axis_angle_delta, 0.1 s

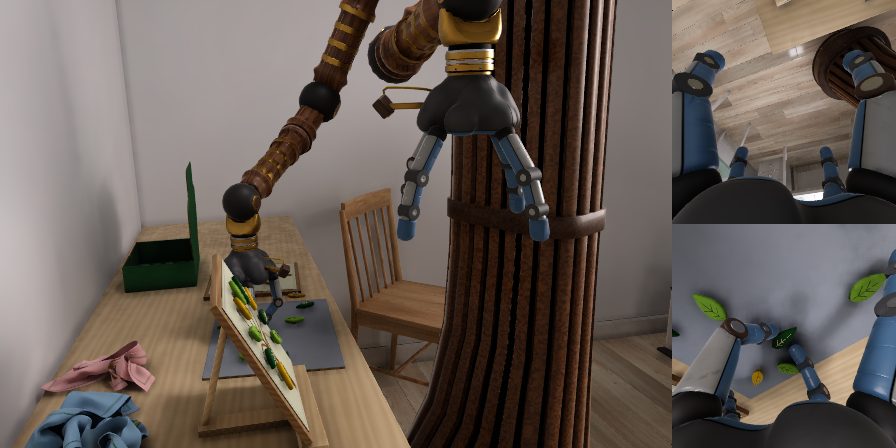R 521 -254 28, 0 0 -100, 90 -44 0, 31, tips 0 -25 179, 145 0 158, 0 25 179, -146 0 157. L 498 343 374, 0 0 -100, 0 -100 0, 195, tips 0 110 179, 110 0 179, 0 -110 179, -110 0 179. Base. Camera 1084 837 545, -58 -78 -23, -80 60 -3

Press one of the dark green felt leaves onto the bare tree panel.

right position: 0.0 0.0 -0.2; rotation: -0.28 -0.96 0.07 0.1; gripper: 3.1; index: 0.0 0.0 0.0; middle: 0.0 0.0 0.0; ring: 0.0 0.0 0.0
left position: 0.0 0.0 0.0
base: 0.0 0.0 0.0
